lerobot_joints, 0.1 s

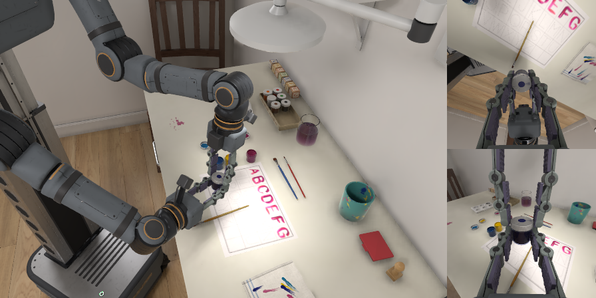R joints 30 -10 29 78 -66 63, 537 105 164, 16 96 -24, 99 -17 -2, 29. L joints 26 -9 74 1 -103 -97, 540 117 202, -5 -15 -99, 98 -20 -2, 36. Torso joints 868. Camera 813 -366 838, -34 62 -71, 88 48 0
{"right_j1.pos": 29.7, "right_j2.pos": -10.0, "right_j3.pos": 28.7, "right_j4.pos": 77.8, "right_j5.pos": -66.3, "right_j6.pos": 63.2, "right_grip.pos": 27, "left_j1.pos": 26.3, "left_j2.pos": -9.0, "left_j3.pos": 73.9, "left_j4.pos": 1.0, "left_j5.pos": -102.8, "left_j6.pos": -97.3, "left_grip.pos": 34, "t1.pos": 867.9}

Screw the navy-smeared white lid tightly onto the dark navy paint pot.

{"right_j1.pos": 30.6, "right_j2.pos": -9.9, "right_j3.pos": 27.3, "right_j4.pos": 77.6, "right_j5.pos": -66.9, "right_j6.pos": 63.1, "right_grip.pos": 14, "left_j1.pos": 26.4, "left_j2.pos": -8.8, "left_j3.pos": 73.8, "left_j4.pos": 1.6, "left_j5.pos": -103.0, "left_j6.pos": -123.1, "left_grip.pos": 19, "t1.pos": 868.0}
